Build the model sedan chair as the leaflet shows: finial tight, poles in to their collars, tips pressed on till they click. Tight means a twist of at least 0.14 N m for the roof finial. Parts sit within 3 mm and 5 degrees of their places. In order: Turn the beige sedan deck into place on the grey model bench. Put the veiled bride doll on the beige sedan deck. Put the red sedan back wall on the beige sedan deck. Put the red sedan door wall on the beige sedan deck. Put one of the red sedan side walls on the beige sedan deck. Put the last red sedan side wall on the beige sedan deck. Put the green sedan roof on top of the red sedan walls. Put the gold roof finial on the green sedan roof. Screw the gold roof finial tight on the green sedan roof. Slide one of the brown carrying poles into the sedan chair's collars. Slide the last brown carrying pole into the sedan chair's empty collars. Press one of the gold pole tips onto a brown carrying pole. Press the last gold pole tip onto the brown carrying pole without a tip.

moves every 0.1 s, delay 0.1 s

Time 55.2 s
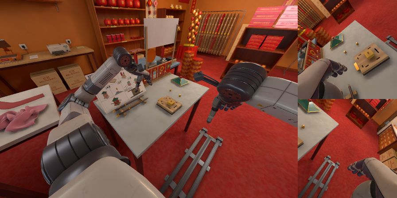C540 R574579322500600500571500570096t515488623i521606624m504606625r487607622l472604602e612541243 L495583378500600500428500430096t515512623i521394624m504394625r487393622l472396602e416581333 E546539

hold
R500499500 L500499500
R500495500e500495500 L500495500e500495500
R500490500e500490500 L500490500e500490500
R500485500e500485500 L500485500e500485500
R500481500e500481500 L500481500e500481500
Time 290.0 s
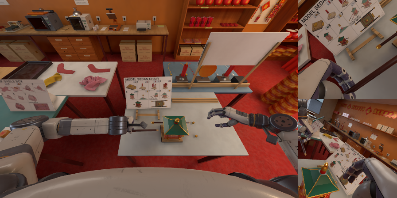C551 R591623310453588510435458563044t514518624i524576625m506576625r490540566l478539559e628598212 L476646305500598480502480402007t515466624i524443625m506443625r490457556l478458551e393593283 E500551

hold
hold
B500499500
B500491500
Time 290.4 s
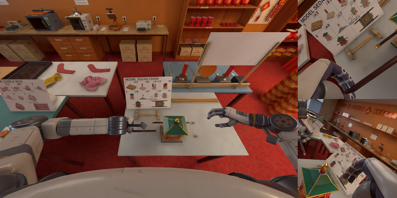C551 R591623310453588510435458563044t514518624i524576625m506576625r490540566l478539559e628598212 L476646305500598479501479402007t515466624i524443625m506443625r490457556l478458551e393593283 E500551

B500480501
B500473501
B500478501
hold
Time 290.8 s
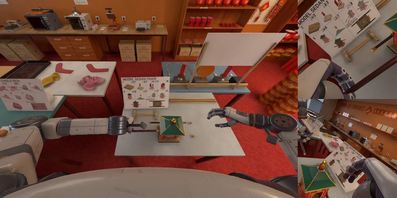C551 R592623310453588510435458563044t514518624i524576625m506576625r490540566l478539559e627598212 L476646305500598479501479402007t515466624i524443625m506443625r490457556l478458551e392593283 E500551

hold
hold
hold
hold
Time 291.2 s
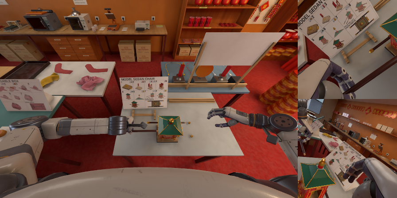C551 R592623310453588510435458563044t514518624i524576625m506576625r490540566l478539559e629598212 L477647305500598479501479402007t515466624i524443625m506443625r490457556l478458551e394593283 E500551

hold
hold
hold
hold
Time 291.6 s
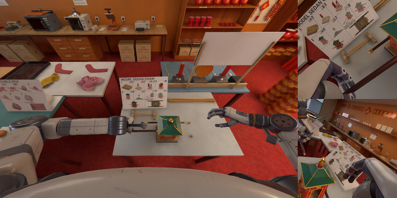C551 R591624310453588510435458563044t514518624i524576625m506576625r490540566l478539559e627598212 L476646305499598479501479402007t515466624i524443625m506443625r490457556l478458551e391593283 E500551

L496509483
L498519468
L499533468
L499542484e499514484
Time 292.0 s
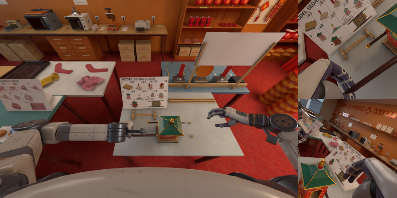C551 R591624310453588510435458563044t514518624i524576625m506576625r490540566l478539559e628598212 L476653296500598479501479402007t515466624i524443625m506443625r490457556l478458551e392598278 E500551

L498552504e502512490
L499555518500500499500e506510496
L503551524e511512501
L508542522t501490497i498505498e515512504
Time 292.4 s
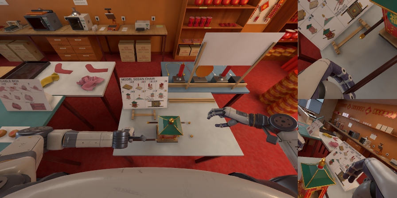C551 R592624310453588510435458563044t514518624i524576625m506576625r490540566l478539559e628598212 L475671299500598479501479402007t515466624i524443625m506443625r490457556l478458551e393601276 E500551

L512530516
L514519509
L512510504
L508505502
